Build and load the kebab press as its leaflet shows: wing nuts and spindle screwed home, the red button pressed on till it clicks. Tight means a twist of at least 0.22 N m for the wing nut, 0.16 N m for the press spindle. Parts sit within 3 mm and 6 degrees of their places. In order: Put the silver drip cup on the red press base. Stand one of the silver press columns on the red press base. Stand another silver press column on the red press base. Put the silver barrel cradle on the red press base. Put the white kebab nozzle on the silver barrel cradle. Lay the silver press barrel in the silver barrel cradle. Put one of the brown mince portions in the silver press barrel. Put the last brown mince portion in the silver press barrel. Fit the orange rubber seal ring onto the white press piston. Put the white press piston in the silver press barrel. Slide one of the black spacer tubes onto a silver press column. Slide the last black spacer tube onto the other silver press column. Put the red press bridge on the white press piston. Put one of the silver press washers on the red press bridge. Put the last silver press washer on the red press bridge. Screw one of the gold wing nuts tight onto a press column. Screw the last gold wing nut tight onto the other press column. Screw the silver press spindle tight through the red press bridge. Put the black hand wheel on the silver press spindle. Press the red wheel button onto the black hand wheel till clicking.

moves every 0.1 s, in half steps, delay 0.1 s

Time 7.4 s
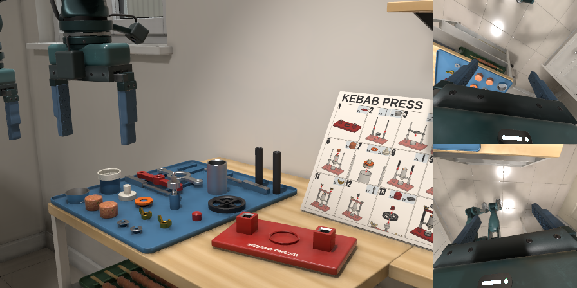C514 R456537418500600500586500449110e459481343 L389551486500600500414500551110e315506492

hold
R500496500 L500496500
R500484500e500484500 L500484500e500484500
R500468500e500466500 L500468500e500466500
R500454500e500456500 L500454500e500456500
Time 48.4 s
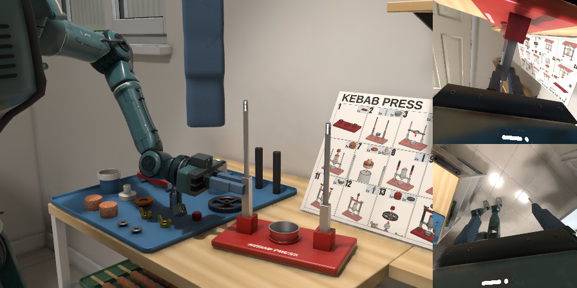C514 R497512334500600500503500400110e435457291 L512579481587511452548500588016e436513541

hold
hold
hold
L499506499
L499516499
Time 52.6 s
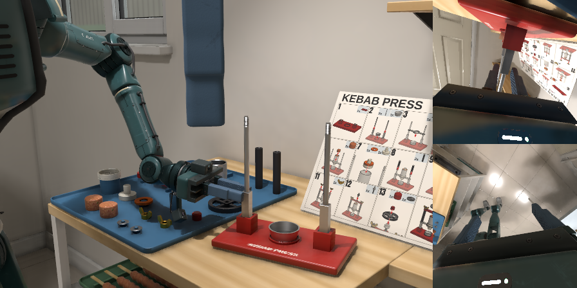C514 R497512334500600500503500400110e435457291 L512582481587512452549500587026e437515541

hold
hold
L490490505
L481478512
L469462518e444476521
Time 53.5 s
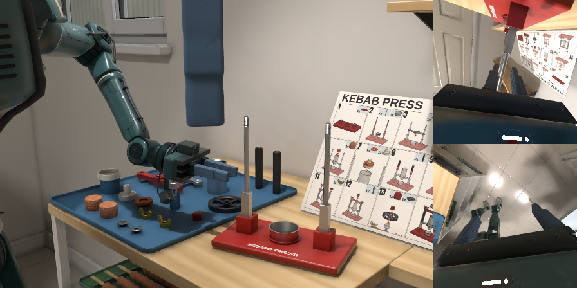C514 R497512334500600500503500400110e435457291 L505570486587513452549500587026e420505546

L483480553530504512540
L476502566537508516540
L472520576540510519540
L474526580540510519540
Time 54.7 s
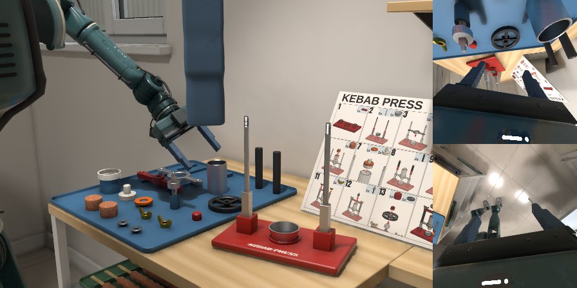C514 R497512334500600500503500400110e435457291 L489576529559574467575466557080e404483545

L451532622545534537500
L451532625542536540500
L454530619538538541500
L455528612534536540500
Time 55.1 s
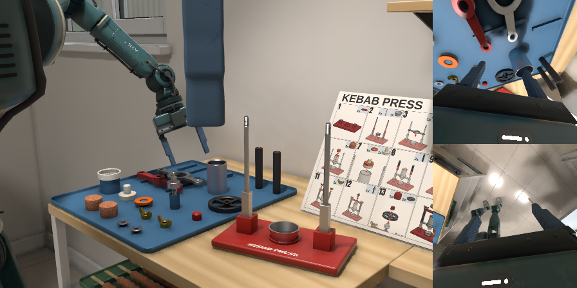C514 R497512333500600500503500400110e435457291 L480583555529594483594476524080e412481545

L463532589525530532500
L471540563516522524500
L481540535509512514500
L492536514504504507500
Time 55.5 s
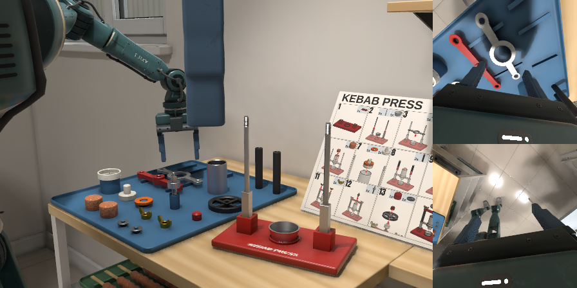C514 R497512334500600500503500400110e435457291 L472590575502600498600498499080e414495547

L500524503
L500516500
L501508499
L501506499
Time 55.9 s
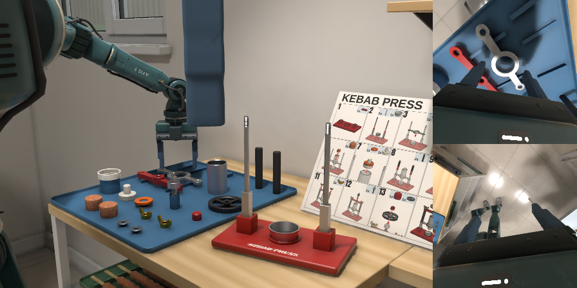C514 R497512334500600500503500400110e435457291 L471595577499600500600501497080e413504547

L500504500
hold
L500502500
hold
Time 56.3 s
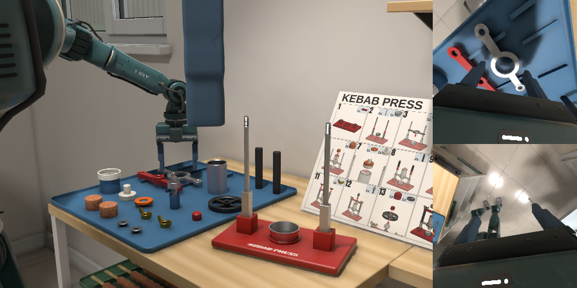C514 R497512334500600500503500400110e435457291 L471596577499600500600501497080e413505547

hold
L500506500
L500514500501502501500
L501522501
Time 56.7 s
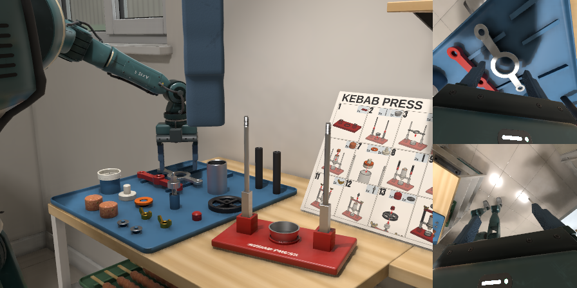C514 R497512334500600500503500400110e435457291 L471597577499600500600501497080e413506546

L501526501
L500522500
L500514500
hold
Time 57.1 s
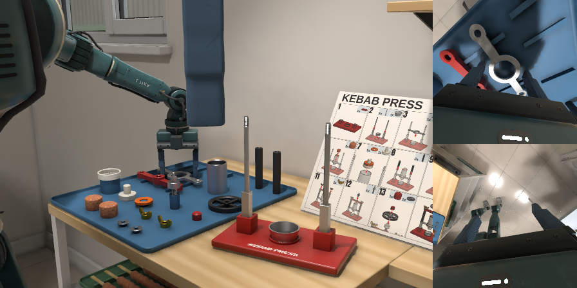C514 R497512334500600500503500400110e435457291 L471602577499600500600501496080e413512545

hold
L500500500501498499475
hold
L500500500500500500500
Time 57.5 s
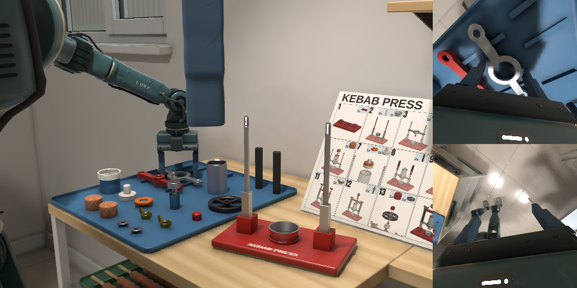C514 R497512334500600500503500400110e435457291 L471602577499600501600501497076e413512545

hold
hold
hold
L500486500
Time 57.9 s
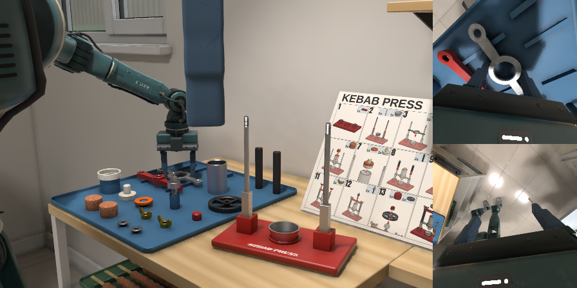C514 R497512334500600500503500400110e435457291 L471602577499600501600501497065e413512545

L500466500
L504436493
L512414481
L524410460500498500500e518396501
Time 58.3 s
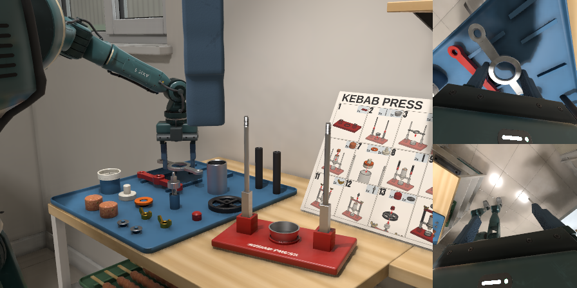C514 R497512334500600500503500400110e435457291 L472593576499600501600501497065e413504547

L534424438499494501500e520414494
L544442415497494500500e513456495
L554458402499492499500e511496500
L557466402500492500500e517506500
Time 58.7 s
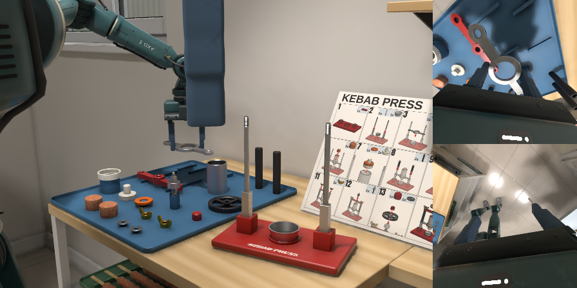C514 R497512334500600500503500400110e435457291 L482577558499600501600501502065e417487546

L555466404500492500500e538488495
L557462402500492500500
L559456396499492499500
L558452395499492499500
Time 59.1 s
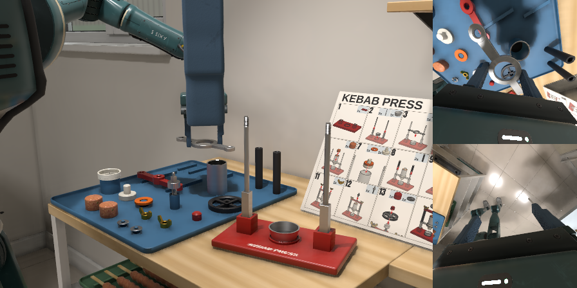C514 R497512334500600500503500400110e435457291 L492570539499600501600501507065e424482545

L555448401499492499500
L554442405499494499500
L552436407499494499500
L552432407499492499500e554458455
